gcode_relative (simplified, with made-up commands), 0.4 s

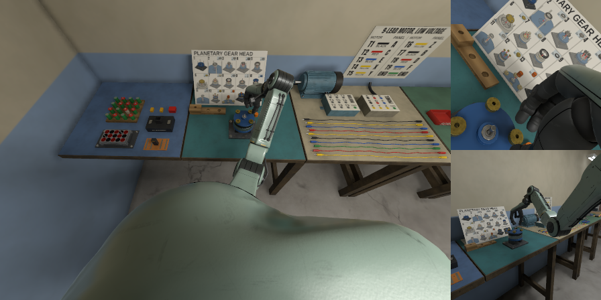R 623 -348 1042, 0 -1 -100, 100 4 0, 28, tips 19 33 149, 31 80 150, 8 80 150, -13 48 80. Base. Camera 94 -22 1652, 48 -17 -86, -33 -94 0

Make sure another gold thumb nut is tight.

G91 G1 X9.1 Y-4.2 Z-8.9 A0.3 B0.1 C13.6 S28.4
